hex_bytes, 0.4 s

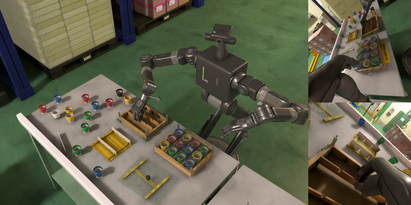R -146 1368 1377, -5 100 -4, -69 -6 -72, 0, tips 14 40 124, 24 54 125, 6 53 125, -10 43 56, -22 41 51. L 369 1147 1017, 0 100 0, 94 0 -34, 96, tips 15 12 123, 21 -106 124, 4 -106 125, -13 -107 122, -28 -104 102. Base. Camera 2265, -3 66 75, 100 4 0

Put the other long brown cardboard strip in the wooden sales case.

7FB7F8858800800800FEC800800800800800800800800800800800800800800800800800800800800800000800800800800800800800800800800800800800800800800800800
